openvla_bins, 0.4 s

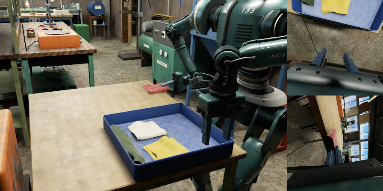R 115 -53 1499, -91 28 -30, -14 -90 -42, 5. L 192 110 688, -2 93 36, 93 -12 36, 57. Base. Camera 518, 2 -93 -37

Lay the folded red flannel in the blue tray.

120 106 116 127 125 127 10 128 128 128 128 128 128 131 128 128 128
